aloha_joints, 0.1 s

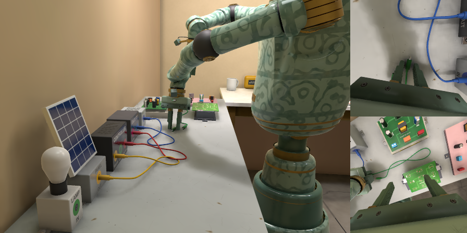R joints 121 69 -125 127 -119 88 -138, 385 -312 205, 8 -1 -100, -19 -98 0, 80. L joints 78 -21 -115 48 -125 91 -59, 440 -86 15, 5 22 -97, 96 -28 -2, 24. Torso joints 361. Base. Camera 338 1045 358, 8 -96 -26, -100 -9 1
[1.354, -0.361, -2.010, 0.830, -2.177, 1.595, -1.031, 0.22, 2.117, 1.197, -2.182, 2.218, -2.080, 1.531, -2.413, 0.72, 0.361, 0.000, 0.000, 0.000]

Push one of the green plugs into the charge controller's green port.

[1.357, -0.356, -2.010, 0.840, -2.177, 1.596, -1.027, 0.00, 2.117, 1.197, -2.182, 2.218, -2.079, 1.531, -2.413, 0.72, 0.361, 0.000, 0.000, 0.000]
